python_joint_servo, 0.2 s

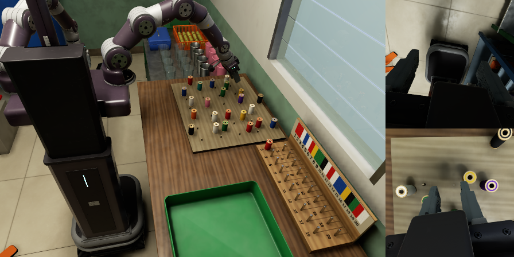R joints 79 45 16 80 -1 10 -1, 169 -753 118, 9 -48 -87, -98 -21 2, 34. L joints -17 55 8 81 0 36 17, 514 51 55, 0 0 -100, 0 -100 0, 94. Torso joints 769. Base. Camera -938 -260 862, 71 -18 -68, -21 -98 5
right.servo_j([1.379, 0.785, 0.281, 1.392, -0.014, 0.176, -0.015])
right.gripper.move(0.034)
left.servo_j([-0.293, 0.953, 0.143, 1.415, 0.000, 0.630, 0.293])
left.gripper.move(0.094)
torso.move(0.769)
base.move(0.000, 0.000, 0.000)

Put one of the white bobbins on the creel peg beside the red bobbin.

right.servo_j([1.293, 0.843, 0.271, 1.335, -0.007, 0.183, -0.002])
left.servo_j([-0.293, 0.953, 0.143, 1.415, 0.001, 0.630, 0.292])
